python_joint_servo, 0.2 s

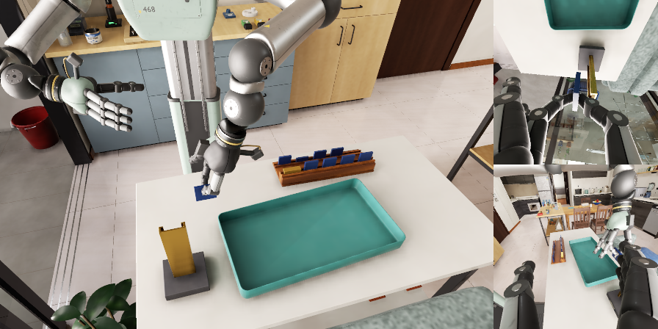R joints 37 43 -26 109 -66 26 137, 486 -44 441, -5 96 -26, 100 6 2, 126, tips 0 -75 145, 23 74 147, 0 74 147, -23 74 147. L joints 92 32 -96 72 -69 19 -34, 645 136 314, 2 -39 -92, 98 21 -7, 1, tips 0 10 144, 23 -88 141, 0 -8 146, -23 -84 143. Torso joints 926. Camera 1131 227 843, -73 1 -69, 1 100 0
right.servo_j([0.637, 0.757, -0.461, 1.905, -1.160, 0.453, 2.397])
right.gripper.move(0.126)
right.move_thumb(0.000, -0.075, 0.145)
right.move_index(0.023, 0.074, 0.147)
right.move_middle(0.000, 0.074, 0.147)
right.move_ring(-0.023, 0.074, 0.147)
left.servo_j([1.602, 0.557, -1.682, 1.259, -1.202, 0.335, -0.590])
left.gripper.move(0.001)
left.move_thumb(0.000, 0.010, 0.144)
left.move_index(0.023, -0.088, 0.141)
left.move_middle(0.000, -0.008, 0.146)
left.move_ring(-0.023, -0.084, 0.143)
torso.move(0.926)

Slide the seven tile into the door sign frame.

right.servo_j([0.636, 0.757, -0.462, 1.905, -1.160, 0.454, 2.396])
left.servo_j([1.616, 0.376, -1.712, 1.023, -1.212, 0.395, -0.631])
left.gripper.move(0.000)
left.move_thumb(0.000, -0.015, 0.130)
left.move_index(0.023, -0.087, 0.141)
left.move_middle(0.000, 0.032, 0.118)
left.move_ring(-0.023, -0.089, 0.140)
